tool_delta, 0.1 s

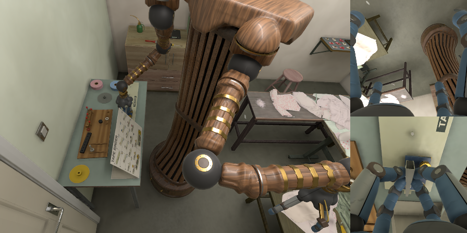R -290 1274 1006, -1 100 2, 79 2 -61, 13, tips 0 -17 177, 16 5 177, 2 16 177, -14 -4 177. L 535 737 191, 0 100 0, -91 0 -42, 195, tips 0 110 179, 110 0 179, 0 -110 179, -110 0 179. Base. Camera 1339, 8 79 60, 100 -10 0

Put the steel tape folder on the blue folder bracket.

R500500499500500500487t500505497i494494497m497494497r506505497 L500500500 B500500500
